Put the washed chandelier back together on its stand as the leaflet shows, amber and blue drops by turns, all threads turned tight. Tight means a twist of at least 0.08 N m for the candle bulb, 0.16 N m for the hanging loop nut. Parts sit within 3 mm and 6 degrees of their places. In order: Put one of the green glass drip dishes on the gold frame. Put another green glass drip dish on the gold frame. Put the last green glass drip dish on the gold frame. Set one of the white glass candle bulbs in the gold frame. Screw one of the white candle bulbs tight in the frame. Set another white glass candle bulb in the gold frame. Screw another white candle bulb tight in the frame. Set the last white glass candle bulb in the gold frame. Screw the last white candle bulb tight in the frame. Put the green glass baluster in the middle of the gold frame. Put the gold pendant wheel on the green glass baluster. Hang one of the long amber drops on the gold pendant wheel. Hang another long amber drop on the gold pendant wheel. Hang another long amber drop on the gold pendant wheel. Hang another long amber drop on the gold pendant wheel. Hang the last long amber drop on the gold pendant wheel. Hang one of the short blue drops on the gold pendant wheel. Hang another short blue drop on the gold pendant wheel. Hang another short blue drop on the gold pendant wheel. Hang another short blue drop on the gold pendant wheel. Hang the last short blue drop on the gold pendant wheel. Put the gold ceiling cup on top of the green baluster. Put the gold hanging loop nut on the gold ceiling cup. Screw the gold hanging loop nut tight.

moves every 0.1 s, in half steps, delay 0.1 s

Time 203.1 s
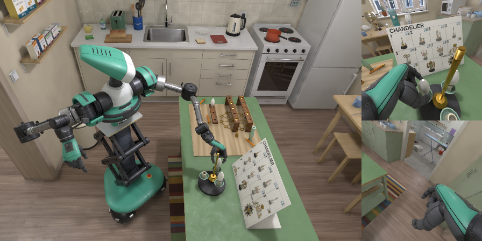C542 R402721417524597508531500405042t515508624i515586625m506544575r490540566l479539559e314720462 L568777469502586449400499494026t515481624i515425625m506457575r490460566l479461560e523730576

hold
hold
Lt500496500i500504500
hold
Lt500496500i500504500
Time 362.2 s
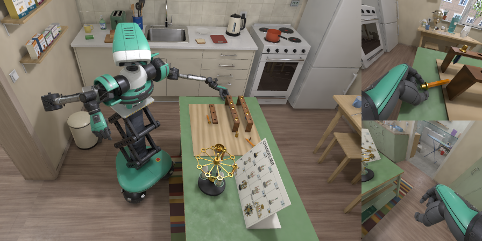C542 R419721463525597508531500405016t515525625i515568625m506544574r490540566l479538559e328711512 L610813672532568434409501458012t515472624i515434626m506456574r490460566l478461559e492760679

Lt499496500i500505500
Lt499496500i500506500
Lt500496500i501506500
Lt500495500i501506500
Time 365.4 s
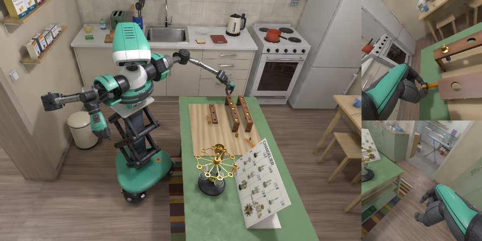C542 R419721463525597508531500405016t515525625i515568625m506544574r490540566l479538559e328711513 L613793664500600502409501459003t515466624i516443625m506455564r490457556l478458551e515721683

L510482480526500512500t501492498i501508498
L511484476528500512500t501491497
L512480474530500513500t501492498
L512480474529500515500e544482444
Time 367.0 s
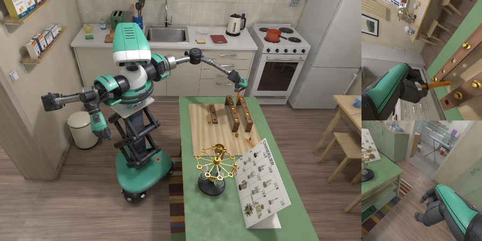C542 R419721463525597508531500405016t515525625i515568625m506544574r490540566l479538559e328711512 L622757628497587549400500494003t515466624i516442626m506455564r490457556l478458551e533707658

L481414430508536500500
L477422437506532500500
L478432448504528499500
L481448459504522499500
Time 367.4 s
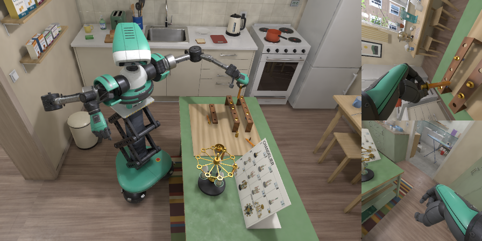C542 R419721463525597508531500405016t515525625i515568625m506544574r490540566l479538559e328711512 L618738612512584553402500521003t515466624i516442626m506455564r490457556l478458551e533701657

L486464471502516499500
L491478483502510501500
hold
hold
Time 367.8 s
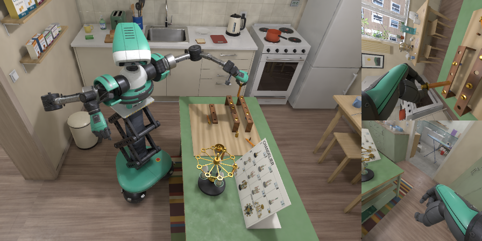C542 R419721463525597508531500405016t515525625i515568625m506544574r490540566l479538559e328711512 L616731607518583553405500532003t515466624i516442626m506455564r490457556l478458551e533700657

hold
hold
B503498496
B510492487
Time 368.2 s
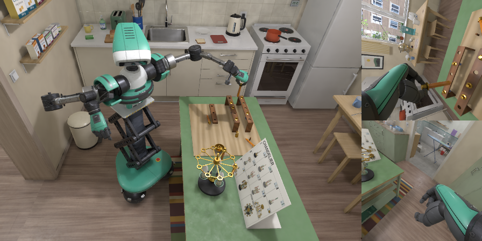C542 R419721463525597508531500405016t515525625i515568625m506544574r490540566l479538559e327711512 L616731607517583553405500531003t515466624i516442626m506455564r490457556l478458551e533700656

B520483474
B528475463
B533471457
B533472457
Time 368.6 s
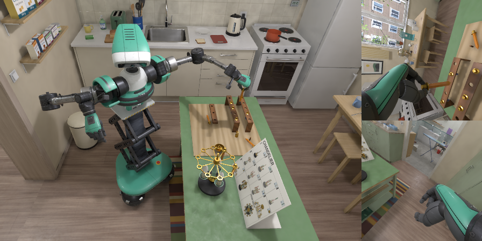C542 R410721453525597506523500403016t515525625i515568625m506544574r490540566l479538559e322711508 L618731581522583551408500539003t515466624i516442626m506455564r490457556l478458551e540700632

B529476462
B521482472
B511491485
B507495490
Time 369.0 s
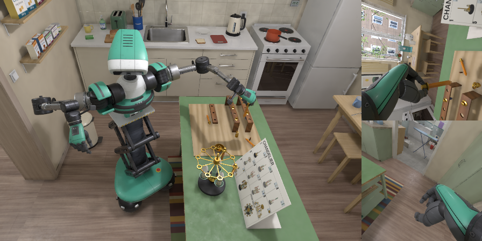C542 R399722440526596505515501401016t515525625i515568625m506544574r490540566l479538559e317711506 L618731549526583550412500547003t515466624i516442626m506455564r490457556l478458551e544700613

B513492484
B524486472
B532482463
Li502509497 B535479459
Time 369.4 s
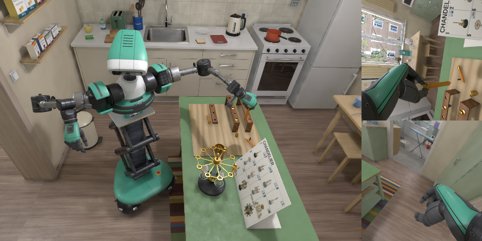C542 R392720437526597501508499400016t515525625i515568625m506544574r490540566l479538559e314711504 L617731532529584547415501552003t515466624i516442626m506455564r490457556l478458551e549700594

Li501508497 B535478460
B530482465
Lr500500501 B521488474
B511494486
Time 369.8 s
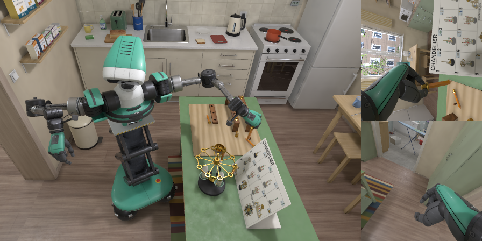C542 R381722423526597500499501400016t515525625i515568625m506544574r490540566l479538559e311711501 L614731496534583545420500560003t515466624i516443626m506455564r490457556l478458551e552700571

B507496491
B513495486
B522492476
B531489467
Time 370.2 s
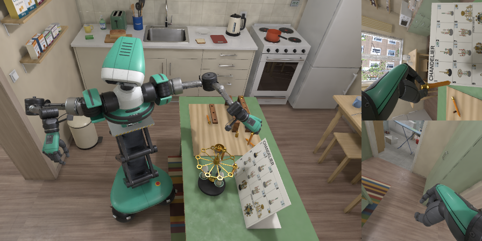C542 R375720423526596498494499400016t515525625i515568625m506544574r490540566l479538559e309711500 L612731484536583542423501564003t515466624i516443625m506455564r490457557l478458551e554700556

B535486462
B537485461
B533487464
B526490470
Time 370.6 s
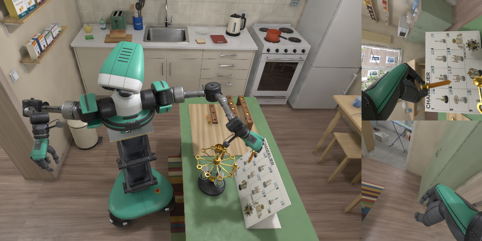C542 R365722410526597496483500401016t515525625i515568625m506544574r490540566l479538559e306711498 L606732447540583539430500572003t515466624i516443625m506455564r490457557l478458551e556700527

B516494480
hold
hold
hold
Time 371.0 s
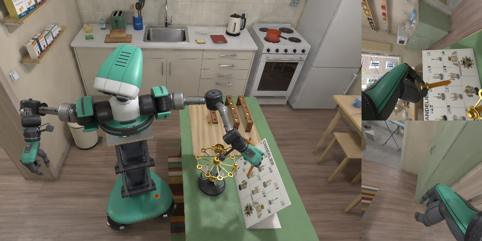C542 R359721408526596495479500402016t515525625i515568625m506544574r490540566l479538559e305711498 L602731433542583537434500575003t515466624i516443625m506455564r490457557l478458551e556700518

hold
hold
hold
E510499
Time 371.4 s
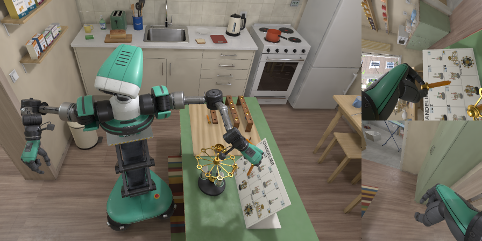C542 R359721409526597495479500402016t515525625i515568625m506544574r490540566l479538559e305711498 L602731434542583537434500575003t515466624i516443625m506455564r490457557l478458551e556700519

E532496
E564493
E598489
E628486
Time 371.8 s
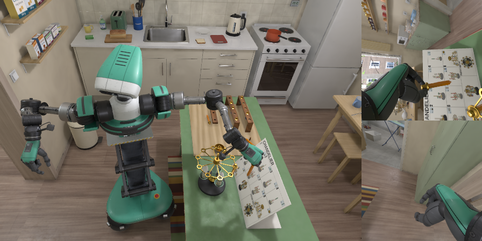C542 R359721409526597495479500402016t515525625i515568625m506544574r490540566l479538559e305711498 L602731434542583537434500575003t515466624i516443625m506455564r490457557l478458551e556700519

E648484
E658483
E656484
E642485
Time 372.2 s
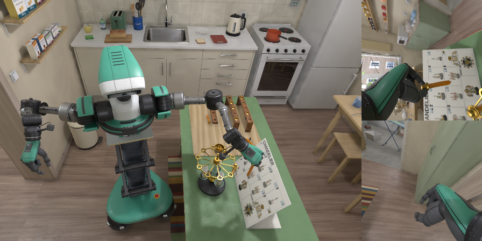C542 R359721409526597495479500402016t515525625i515568625m506544574r490540566l479538559e305711498 L602731434542583537434500575003t515466624i516443625m506455564r490457557l478458551e556700519

E618487
E586491
hold
hold
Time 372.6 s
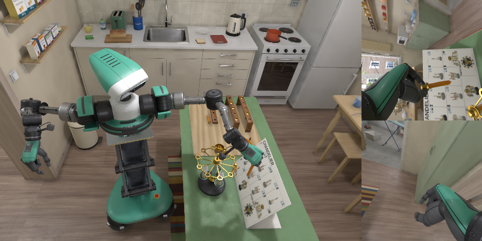C542 R359721409526597495479500402016t515525625i515568625m506544574r490540566l479538559e305711498 L602731434542583537434500575003t515466624i516443625m506455564r490457557l478458551e556700519

hold
hold
hold
hold
hold
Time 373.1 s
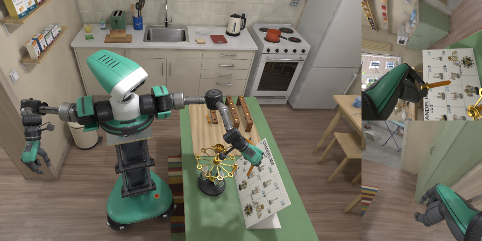C542 R359721409526597495479500402016t515525625i515568625m506544574r490540566l479538559e305711498 L602731434542583537434500575003t515466624i516443625m506455564r490457557l478458551e556700519

L492490495500504500500
L483478491502510499500
L468462486502516496500
L458450481502522496500
L444438477501526495500
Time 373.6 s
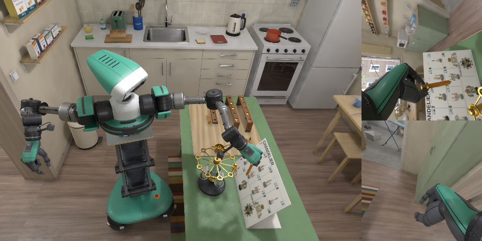C542 R359721409526597495479500402016t515525625i515568625m506544574r490540566l479538559e305711498 L598726432546582534440500580003t515466624i516443625m506455564r490457557l478458551e555699519

L433432477503530493500
L421430482503534493500
L415436486503534493500e496482509
L413452494501532495500t502490497i502509497r500500499e497484511
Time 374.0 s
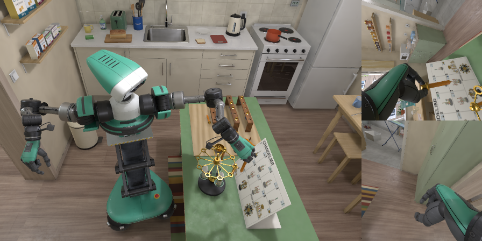C542 R359721409526597495479500402016t515525625i515568625m506544574r490540566l479538559e305711498 L584712427556579524459501591003t515466624i516443625m506455564r490457557l478458551e555696519

L417474501501528495500t502488496i502511496m500500499
L428504508500524496500t502486496i502512496
L440532513500522496500t502485495i502514495
L456562517500522496500t502484494i502516494
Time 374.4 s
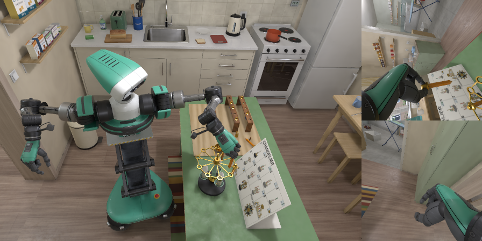C542 R359721409526596495479500402016t515525625i515568625m506544574r490540566l479538559e305711498 L568709427563576513478502597002t515465624i516443626m506455563r490457556l478458551e555697523

L470580516500522496500t502483494i503517493
L482582513500520496500
L491570508501518497500t502486496i503515495
L496554505t501491497i501509497
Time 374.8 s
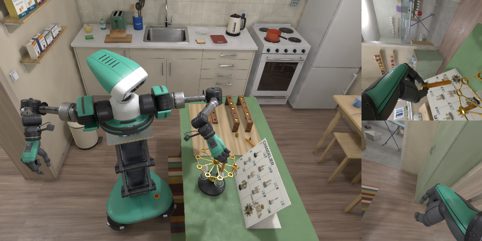C542 R359721409526597495479500402016t515525625i515568625m506544574r490540566l479538559e305711498 L563724429567574503492503600002t516465624i517443625m506455563r490457556l478458551e557705531

L498536501500504500500t501493498i500507498
L500518500
hold
Lm500500501
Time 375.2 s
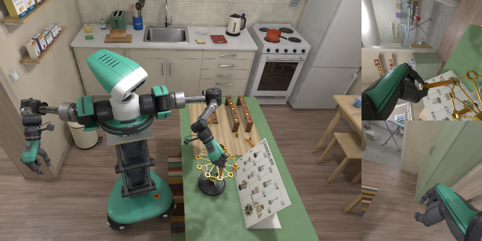C542 R359721409526597495479500402016t515525625i515568625m506544574r490540566l479538559e305711498 L562731430568574501496503600003t515466624i516442626m506455563r490457556l478458551e557707533

hold
hold
L499510503
L499520505501502497500
L499530505
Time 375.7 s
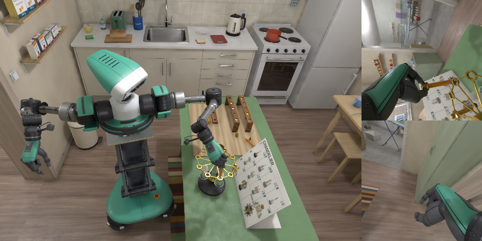C542 R359721409526597495479500402016t515525625i515568625m506544574r490540566l479538559e305711498 L562732430568574501496503600003t515466624i516442626m506455564r490457556l478458551e557708534

L499536503
L500544500
L500550500
L500556500
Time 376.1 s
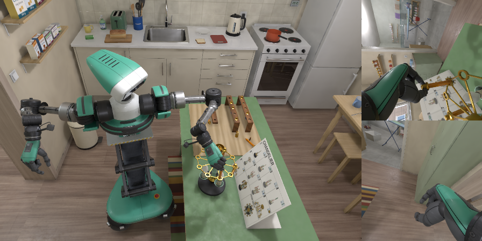C542 R359721409526597495479500402016t515525625i515568625m506544574r490540566l479538559e305711498 L562740430568573500496503600003t516466624i516442626m506455564r490457556l478458551e557710535

L500560500
L500556500
L500552500
L498542501
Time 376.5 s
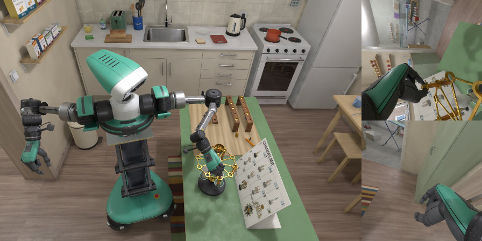C542 R359721409526597495479500402016t515525625i515568625m506544574r490540566l479538559e305711498 L562752430568573501496503600003t516466624i516442626m506455564r490457556l478458551e557712535

L498528501
L500512500
hold
hold
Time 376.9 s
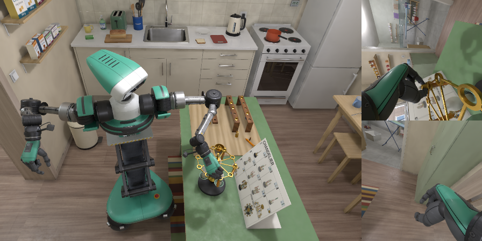C542 R359721409526597495479500402016t515525625i515568625m506544574r490540566l479538559e305711498 L562757430568573501496503600003t516466624i516442626m506455564r490457556l478458551e557712534

hold
hold
L496500500
L493500500
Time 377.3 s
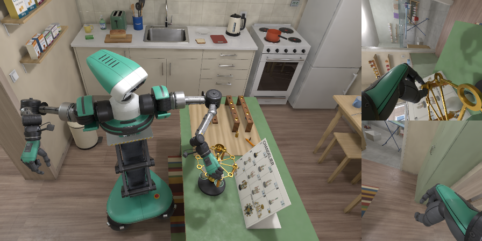C542 R359721409526597495479500402016t515525625i515568625m506544574r490540566l479538559e305711498 L562757430568573500496503600003t516466624i516442626m506455564r490457556l478458551e557712534

L490500499
L490498499
hold
hold
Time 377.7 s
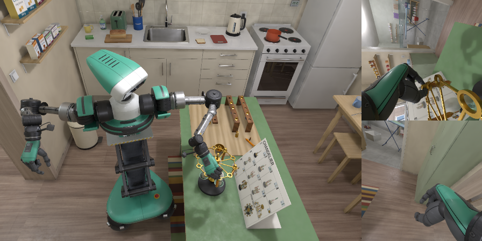C542 R359721409526597495479500402016t515525625i515568625m506544574r490540566l479538559e305711498 L561757430568573501496503600003t516466624i516442626m506455564r490457556l478458551e557712534

L503500501
hold
hold
L502498499
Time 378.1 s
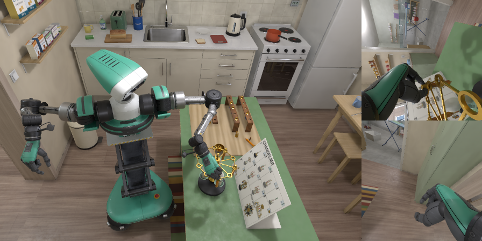C542 R359721409526597495479500402016t515525625i515568625m506544574r490540566l479538559e305711498 L561757430568573501496503600003t516466624i516442626m506455564r490457556l478458551e557712534

Lt500493498i502509497
L500498500
hold
hold
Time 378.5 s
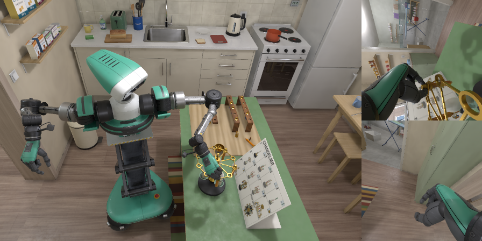C542 R359721409526597495479500402016t515525625i515568625m506544574r490540566l479538559e305711498 L561757430568573501496503600003t515466624i517443626m506455564r490457556l478458551e557712534

hold
L500500500
L500502500
L500504500
L500506500
hold
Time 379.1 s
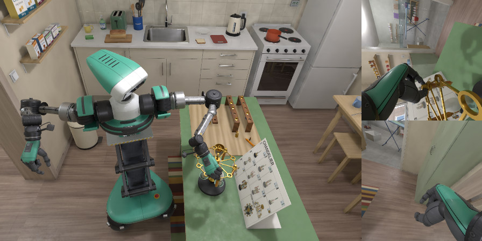C542 R359721409526597495479500402016t515525625i515568625m506544574r490540566l479538559e305711498 L561757430568573500496503600003t515466624i517443626m506455564r490457556l478458551e557712534

hold
hold
Lt500496499i500504499
Lt501500500i500501500
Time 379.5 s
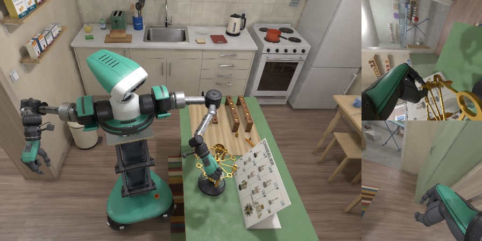C542 R359721409526597495479500402016t515525625i515568625m506544574r490540566l479538559e305711498 L561758430568573500496503600003t515466624i517443626m506455564r490457556l478458551e557712534

Lt500501500i500499500
Lt500502500i500499500
Lt500502500i500498500
Lt500503500i500497500
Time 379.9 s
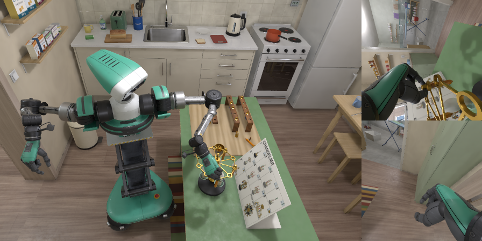C542 R359721409526597495479500402016t515525625i515568625m506544574r490540566l479538559e305711498 L561758430568573500496503600006t515469625i516441626m506455564r490457556l478458551e557712534

Lt500508500i499491500m500500502r500501502l500501501
Lt500508500i499490500m500501506r500502506l501502505
Lm500501504r500501505l500501504
Lt500502500m500503505r500501503l500501503
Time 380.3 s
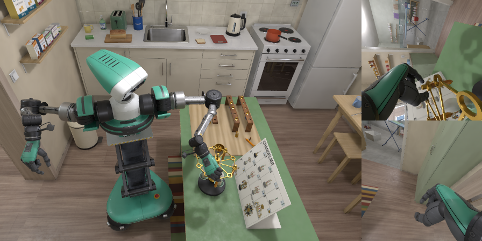C542 R359721409526597495479500402016t515525625i515568625m506544574r490540566l479538559e305711498 L561758430568573500496503600018t515476625i516431626m507456568r490459561l478460555e557712534

Lm500501504r500500502l500500502
Lm500501504r500500502
Lr500500502l501500502
Lm500499502r500500502
L497494499r500500502l500500502
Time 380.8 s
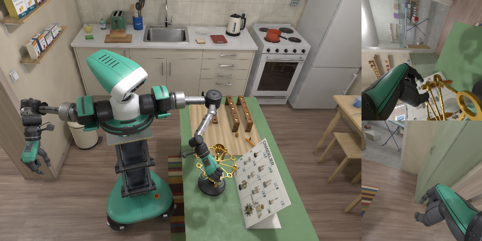C542 R359721409526597495479500402016t515525625i515568625m506544574r490540566l479538559e305711498 L561758430568573501496503600019t515477625i516430626m507458573r490459563l478460557e557712534

L493482500l500500502
L486464499r500501501
Re502500499 L478448499r500501501e500482493
L473432498500498504500
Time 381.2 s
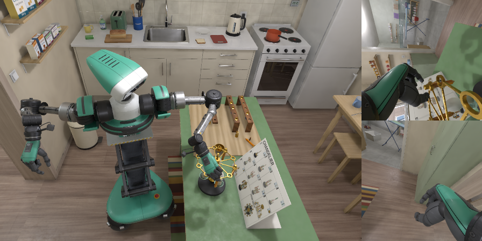C542 R359721409526597495479500402016t515525625i515568625m506544574r490540566l479538559e305711498 L559753430568573500497503600019t515477625i516430626m507457574r490459565l478461559e557711533

L469416491500494512500
L466410478499492522500
L465406465499492529500
L471414455499490533500
